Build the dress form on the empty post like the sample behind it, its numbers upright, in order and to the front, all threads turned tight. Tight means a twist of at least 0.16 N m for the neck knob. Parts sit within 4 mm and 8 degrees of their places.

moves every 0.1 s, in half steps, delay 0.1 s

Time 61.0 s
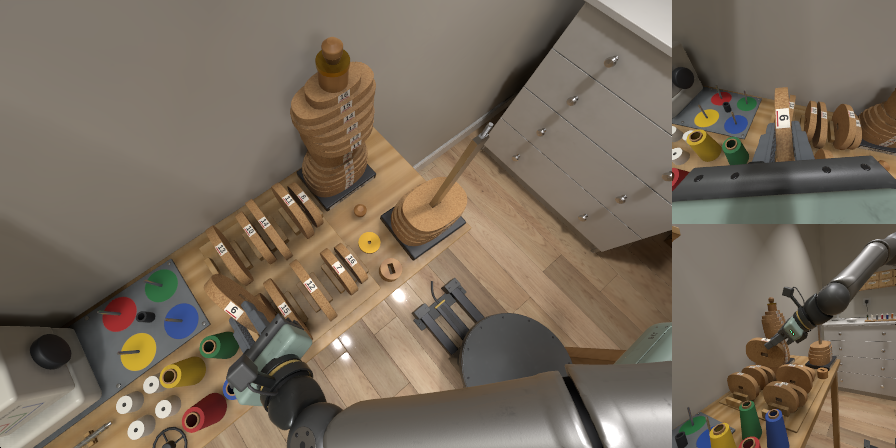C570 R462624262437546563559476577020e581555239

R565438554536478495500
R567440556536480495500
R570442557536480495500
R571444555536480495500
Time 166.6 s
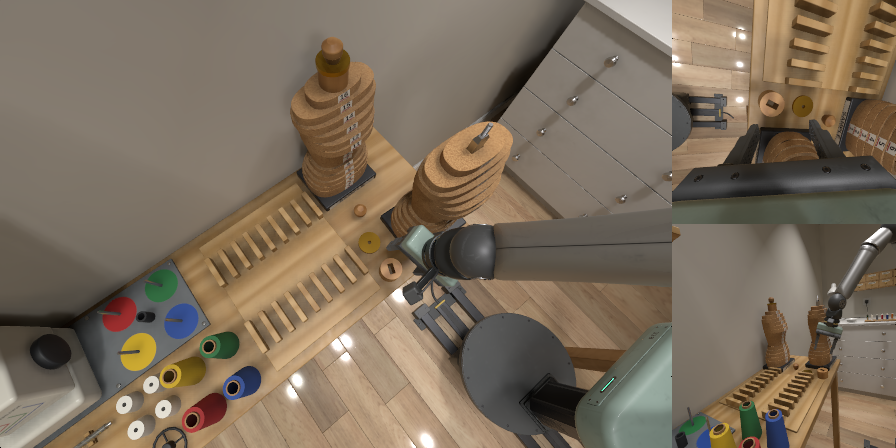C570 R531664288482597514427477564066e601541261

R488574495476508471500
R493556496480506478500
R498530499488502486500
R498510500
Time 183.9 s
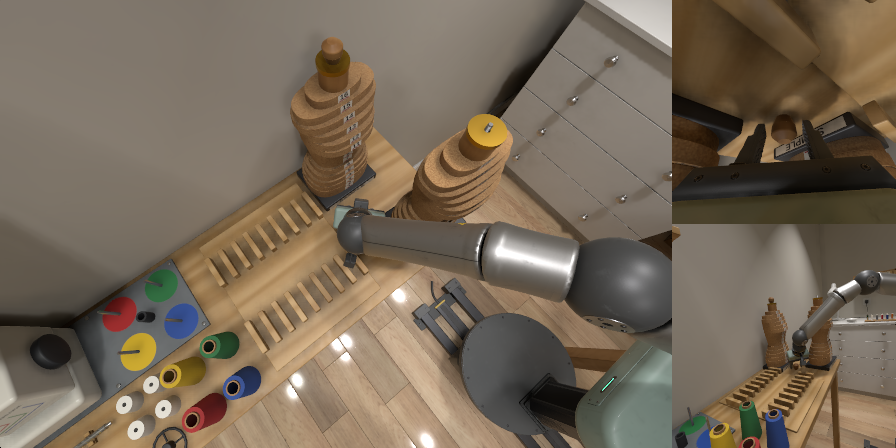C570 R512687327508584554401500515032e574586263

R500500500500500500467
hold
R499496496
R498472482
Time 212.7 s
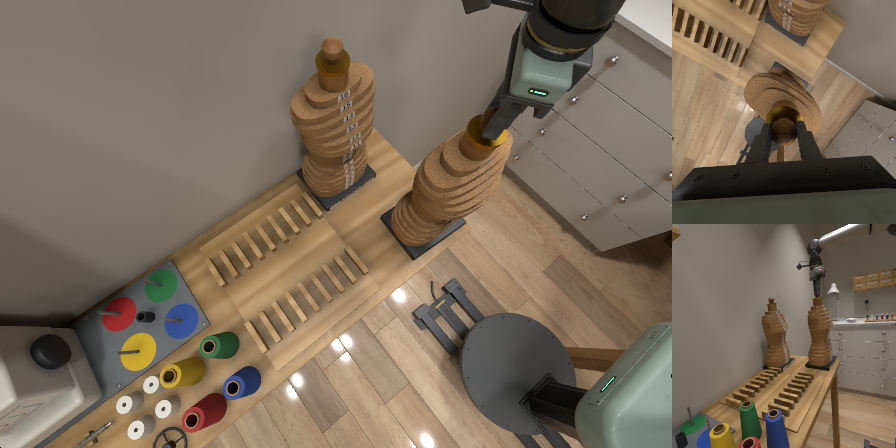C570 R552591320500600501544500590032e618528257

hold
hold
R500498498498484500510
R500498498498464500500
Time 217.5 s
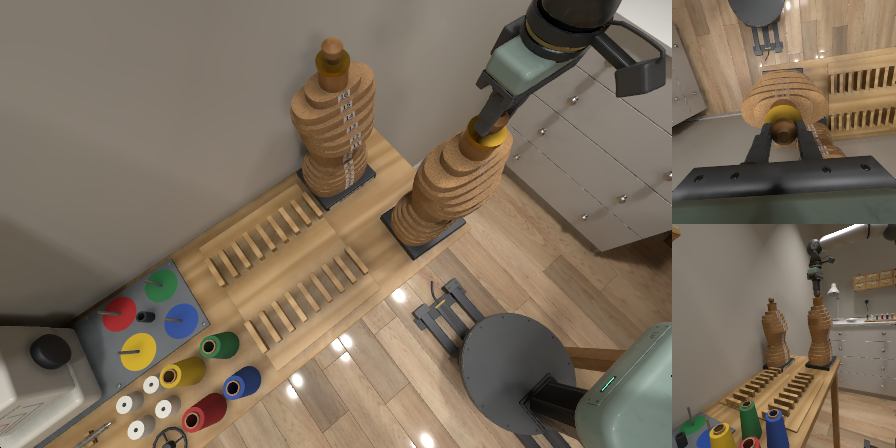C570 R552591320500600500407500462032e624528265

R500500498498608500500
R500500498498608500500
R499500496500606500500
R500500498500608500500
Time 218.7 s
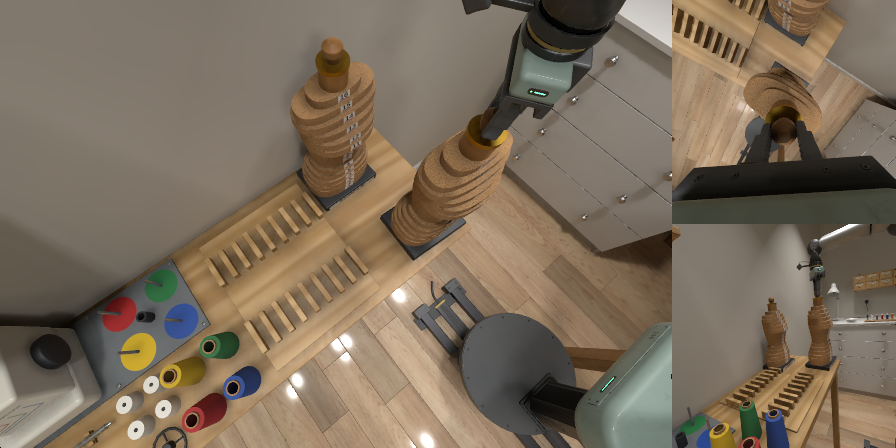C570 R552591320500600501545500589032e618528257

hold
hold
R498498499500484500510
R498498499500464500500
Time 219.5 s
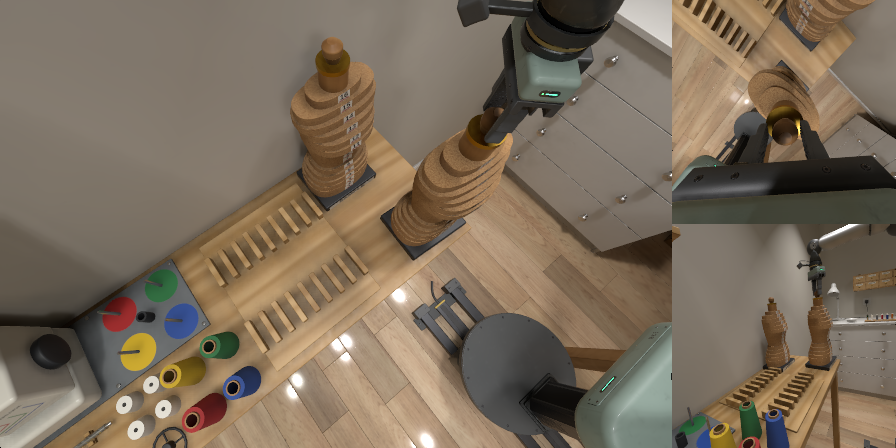C570 R552591319500600500491500600042e620528259

R500502502500392500500
R500500502500392500500
R500500500500392500500
R500500498498392500500e515500519
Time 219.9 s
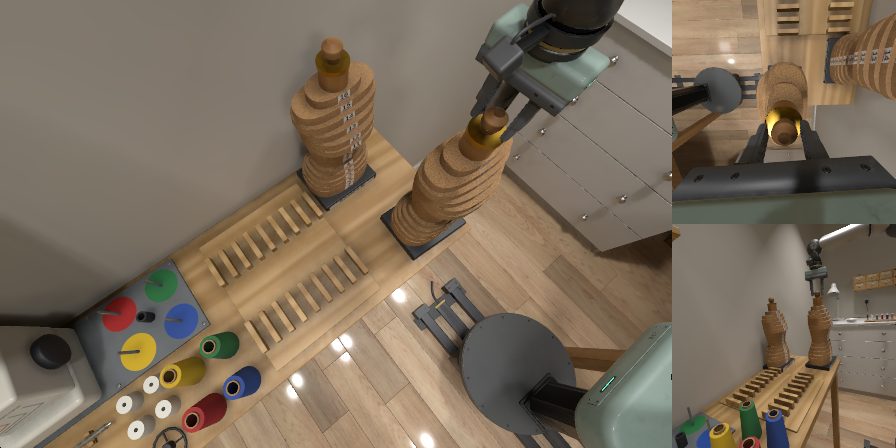C570 R552591319500600500420500560042e622528262

R500502500500392500500
R500502502500392500500
R500500498500392500500
R500500500500392500500
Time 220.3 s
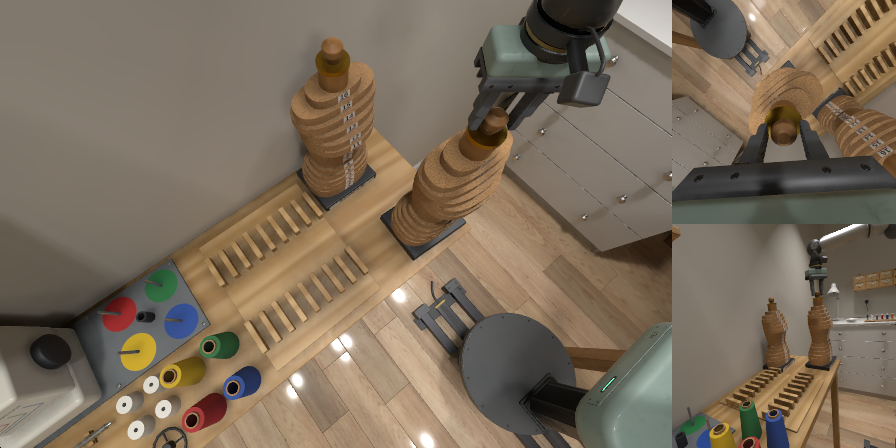C570 R552591319500600500402500481042e625528266

R500500500500392500500
R500500500498392500500
R500500502500392500500
R500500500500392500500
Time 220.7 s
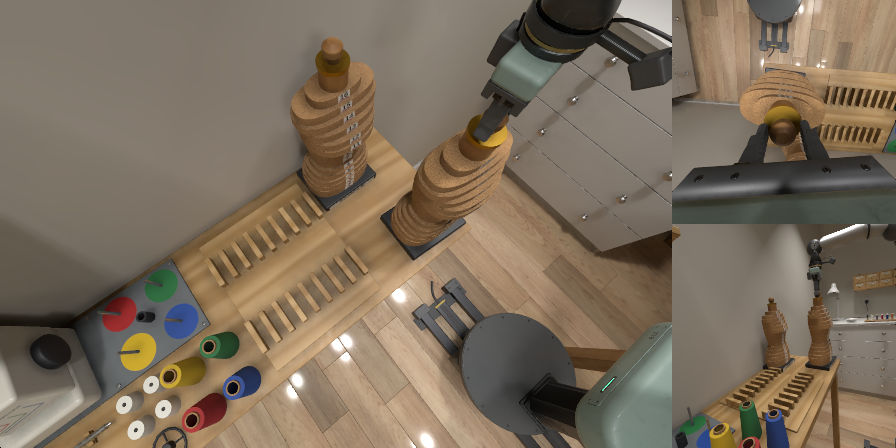C570 R552591319500600500457500410042e627529269

R500500498500392500500
R500500500500392500500
R500500502500392500500e513508521
R500500500500392500500
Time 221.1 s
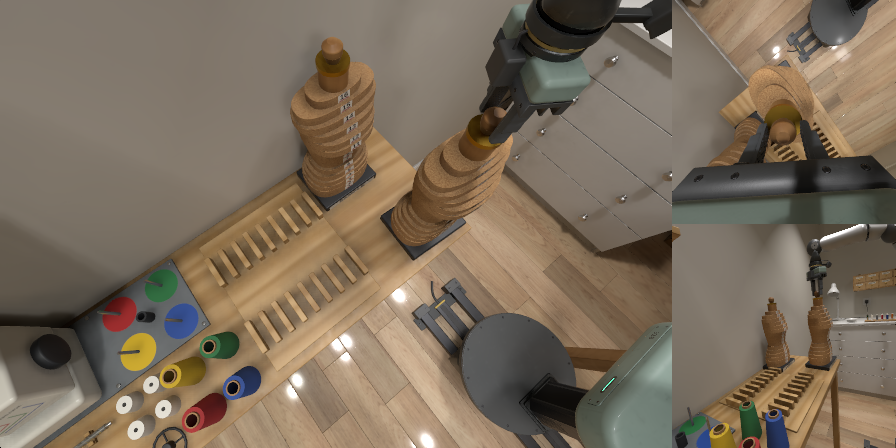C570 R552591319501600500529500404042e629530273

R500500500500392500500
R500500500500392500500
R500500500500392500500
R500500500500400502500
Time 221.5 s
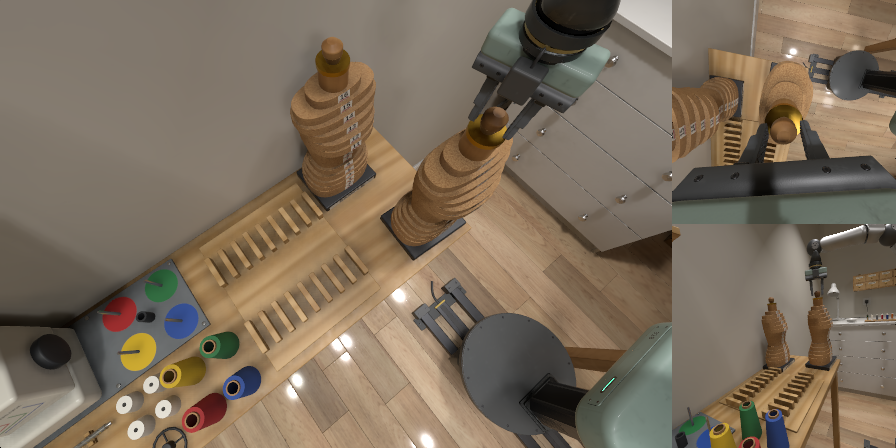C570 R552591319501600500591500457042e632532276

R500500500500438500500
hold
R500500500500498500500
hold
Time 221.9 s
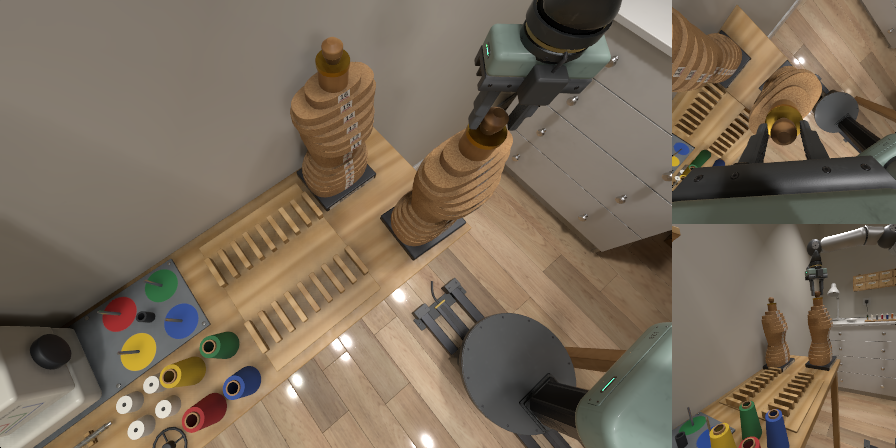C570 R552591319501600501600499494042e632532278

R500500500500504500484
R500500500500516500500
R500500500500534500500
R500500500500566500500
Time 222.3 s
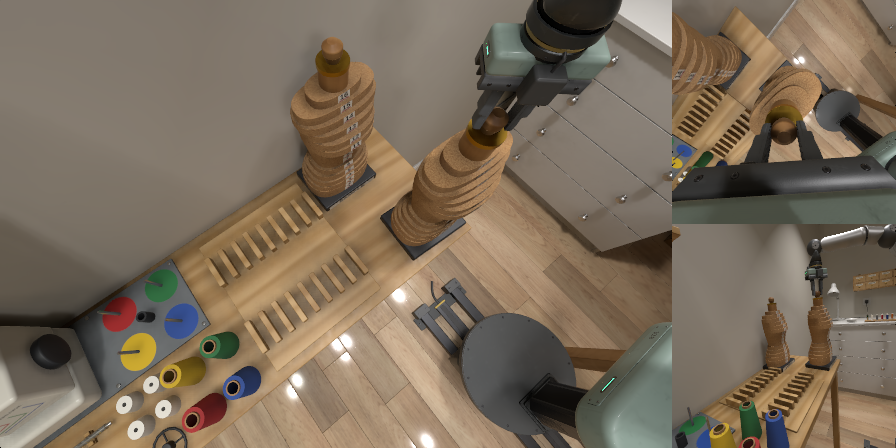C570 R552591319500600501598500481032e632532277

R500500500500594500492
R500500500500606500500e493494487
R500500500500608500500
R500500500500608500500
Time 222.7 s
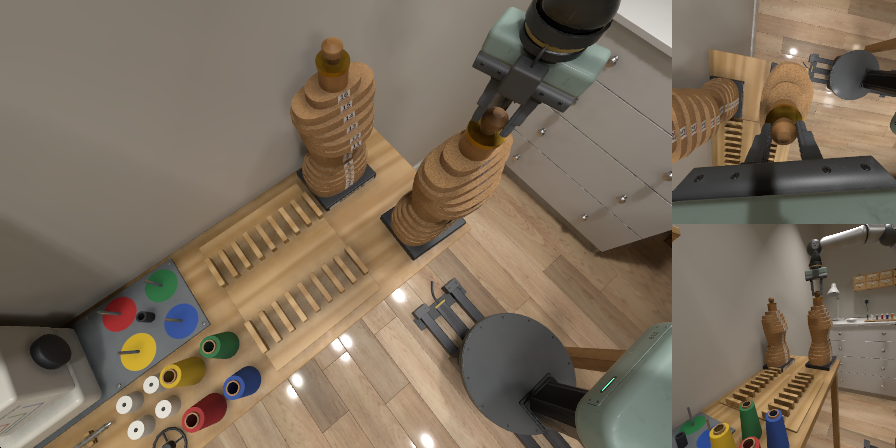C570 R552591319500600500565500424032e630530274

R500500498500608500500
R501500498500608500500
R501500498500608500500
R501500498500608498500
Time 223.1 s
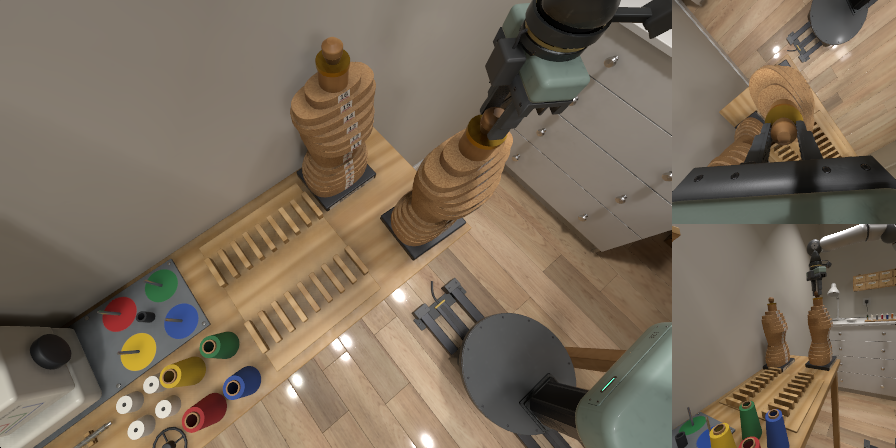C570 R552591320500600500487500401032e628529270

R501500498500608498500
R501500498500608500500
R500500498500608500500
R500500498500608500500
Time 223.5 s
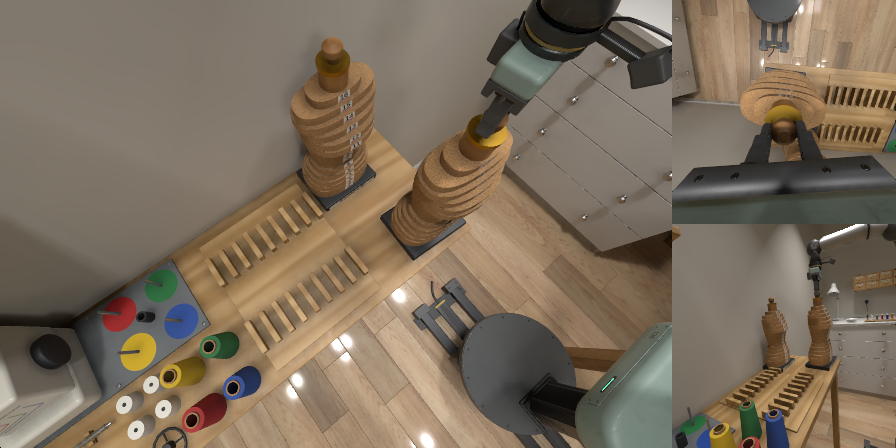C570 R552591320500600500418500443032e625528266

R500500498500608500500
R500500498500608500500
R500500498500608500500
R500500498500608500500e494500493
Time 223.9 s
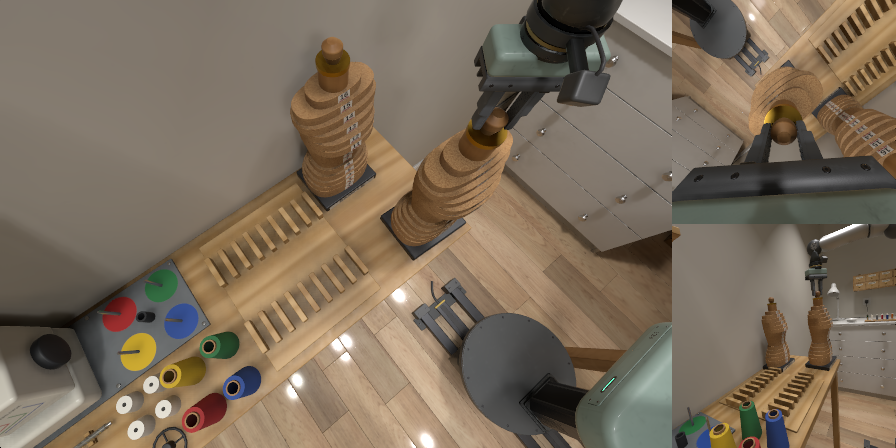C570 R552591320500600500406500533032e623527263

R500500498498608500500
R500500498498608500500
R500500498500608498500
R500500498500608498500
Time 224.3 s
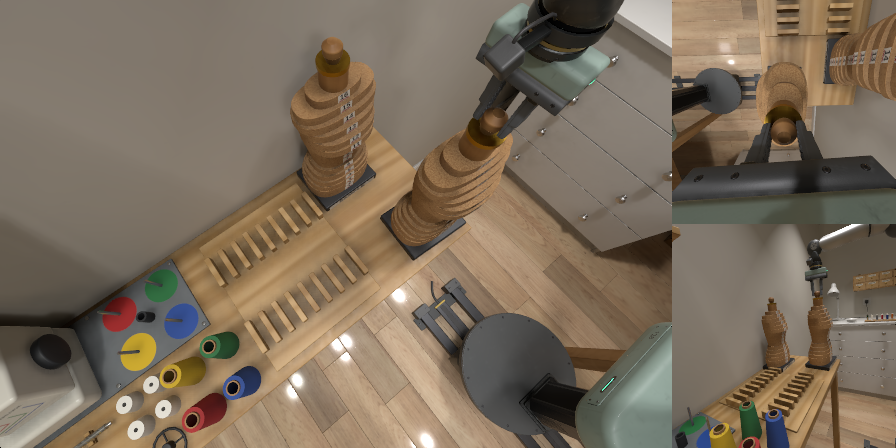C570 R552591320499600500451500587032e621527261

R500500498500608500500
R498500499500608500500
R498498499500600500500
R498498499500562500500
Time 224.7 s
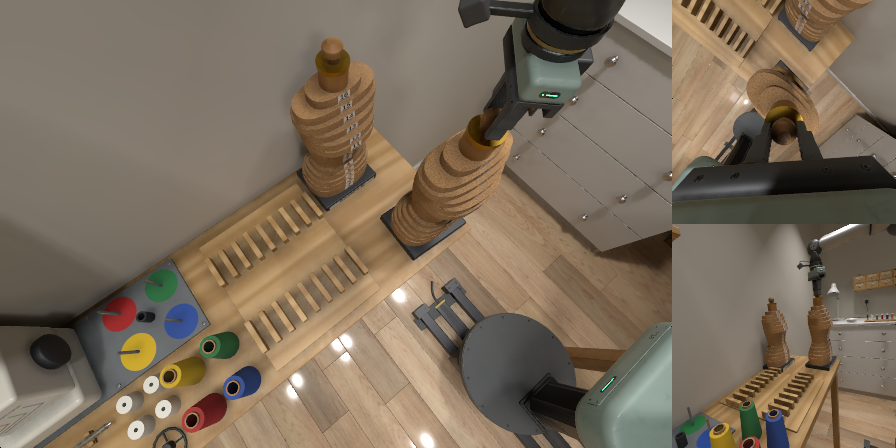C570 R552591320500600501540500592032e618527257

hold
hold
hold
R498498499500484500510
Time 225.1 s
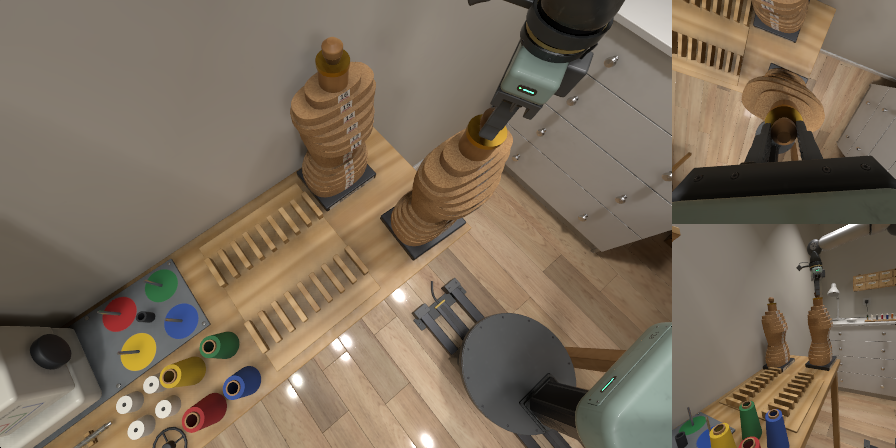C570 R552591319500600500548500588032e618528257

R498498499500464500500
R500500500500432500500
R502502501500404500500
R500500500498394500500
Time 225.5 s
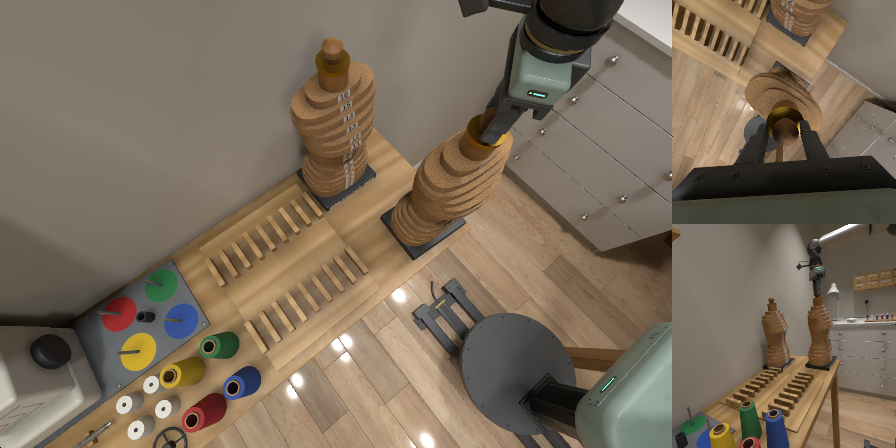C570 R552591319500600501511499599042e619527259

R500500500498392500500
R500500502500392500500
R500500500500392502500
R500500500500392500500
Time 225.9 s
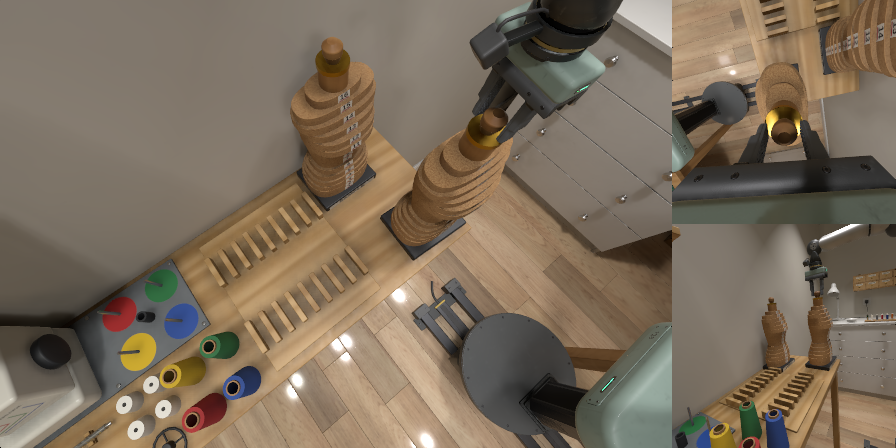C570 R552591319500600500426500568042e622528261

R500500500500392500500
R500502500500392500500e515502519
R500502500500392500500
R500500500500392500500
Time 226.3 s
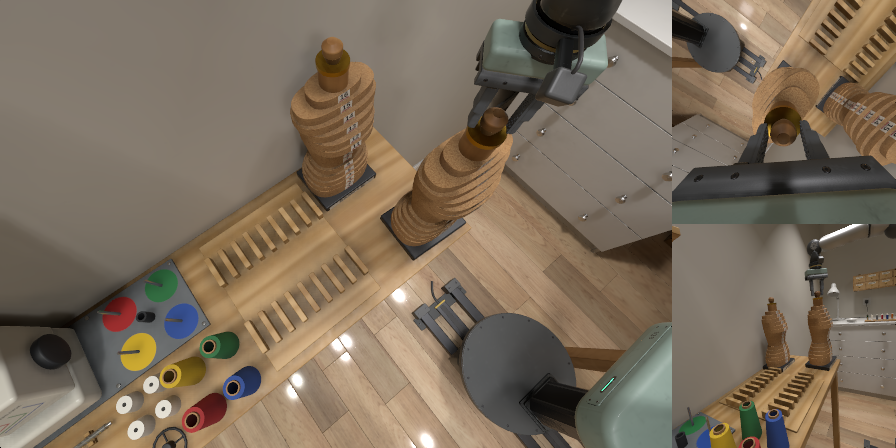C570 R552591319500600500400500501042e624528265

R500500498498392500500
R502500500500392500500
R500500502500392500500
R500500500500392500500
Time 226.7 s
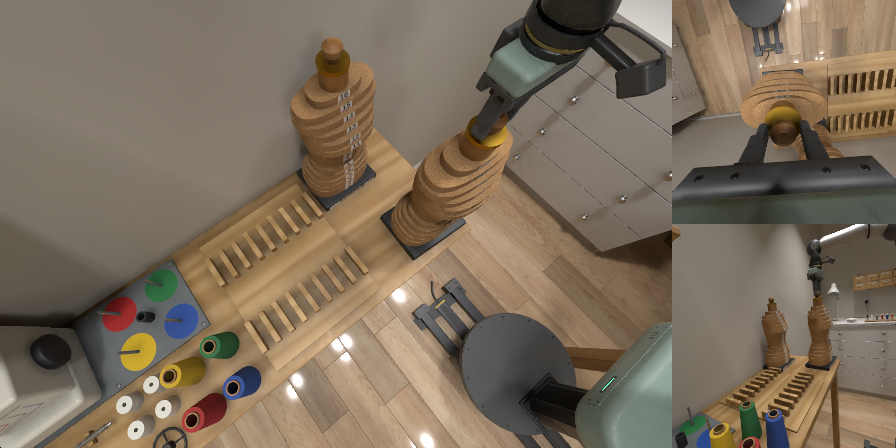C570 R552591319500600500432500427042e626529268

R500500500500392500500
R500500500500392500500
R500500500500392500500
R500500502500392500500
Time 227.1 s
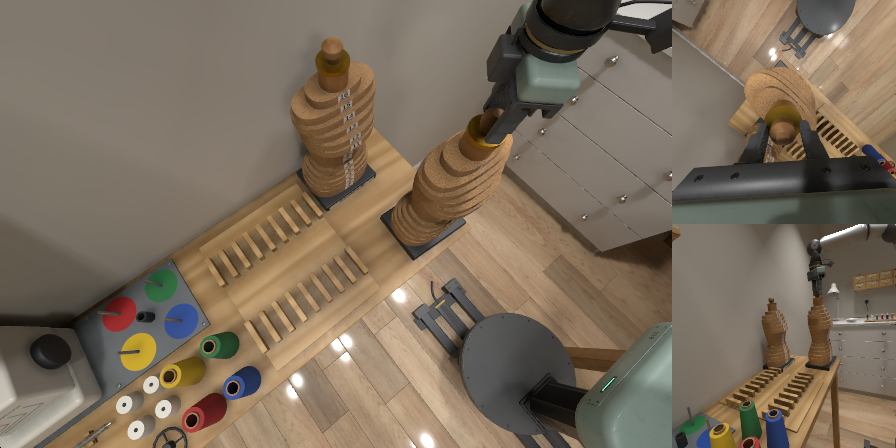C570 R552591319500600500509500400042e628529271

R500500500500394500500e513508521
R500500500500394500500
R500500500500392500500
R500500498500392500500
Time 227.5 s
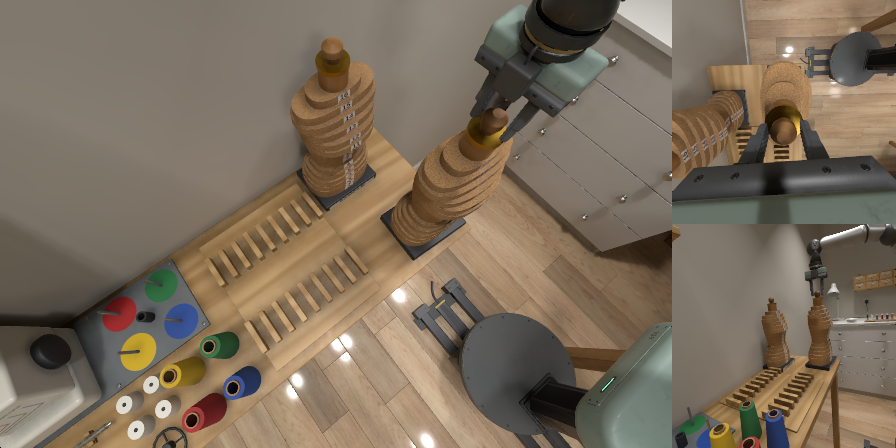C570 R552591319500600500579500439042e631531276

R500500500500400500500
R500500502500438500500
hold
R500500498498498500500
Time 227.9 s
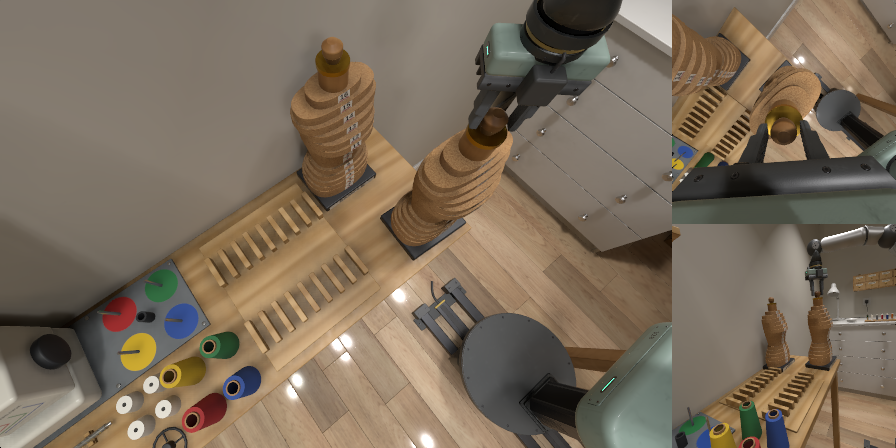C570 R552591319500600501600500494042e632532278

hold
R500500502500502500483
R500500500502516500500
R500500500500534500500
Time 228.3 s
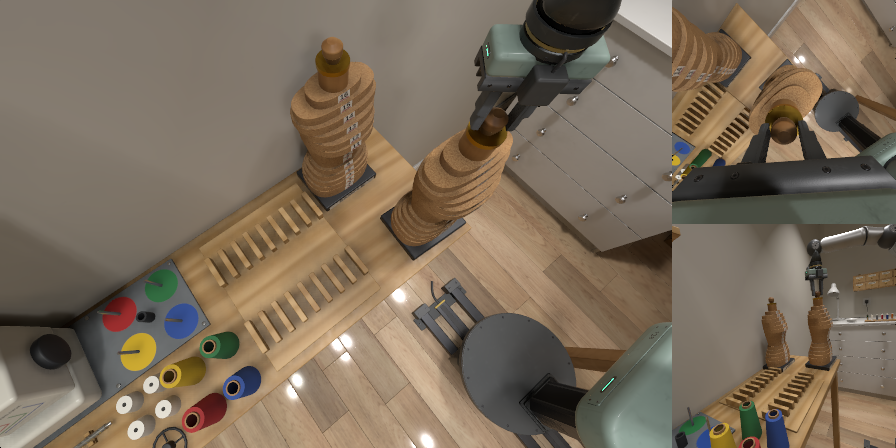C570 R552591319500600500600500492032e632532278

R500500500500564500500
R500500500500592500500
R500500500500602500490
R500500500500604500500
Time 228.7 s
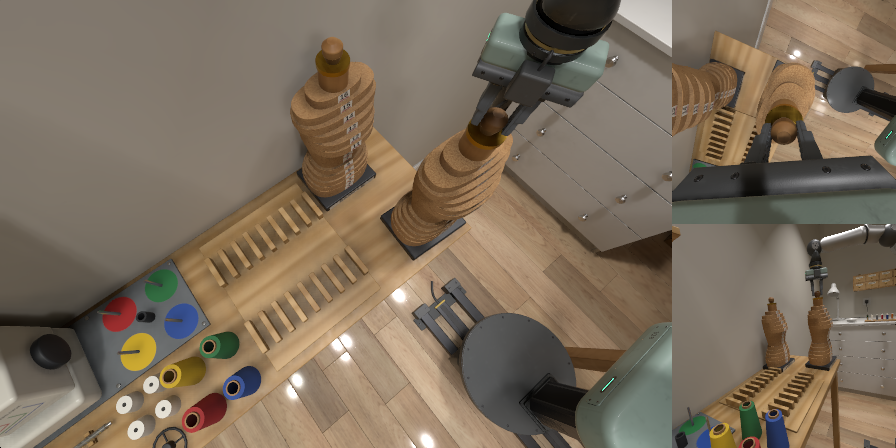C570 R552591319500600500574500433032e630531274

R502500500500604498500
R502500500500604498500e493496489
R502500500500604500500
R502500500500604500500
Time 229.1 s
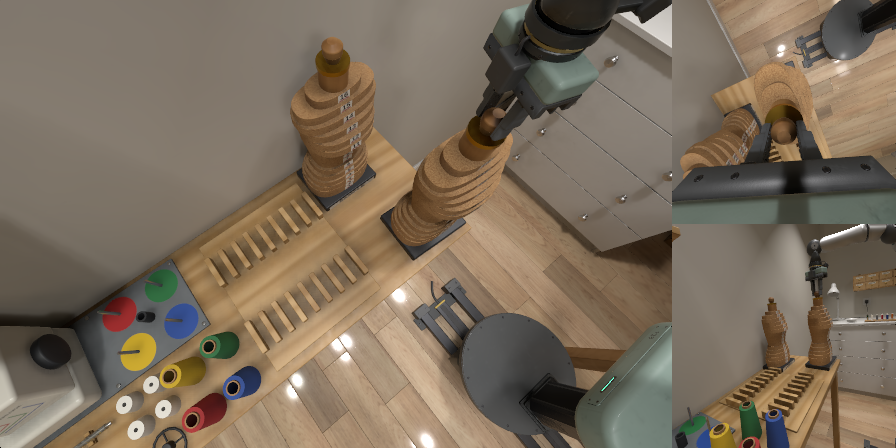C570 R552591320500600500513500401032e628529271

R501500498500604498500
R501500498500604498500
R501500498500606498500
R501500498500604500500
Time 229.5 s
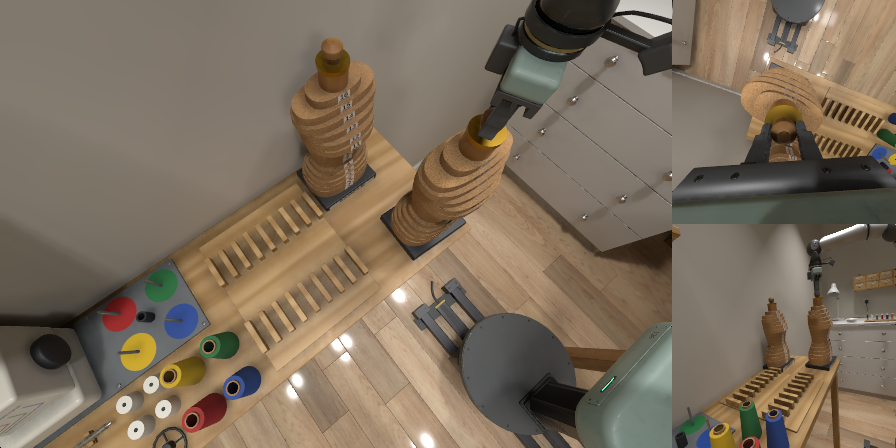C570 R552591320500600500437500422032e626528267

R501500498500604500500
R501500496500604498500
R501500496498604499500
R499500496498604500500
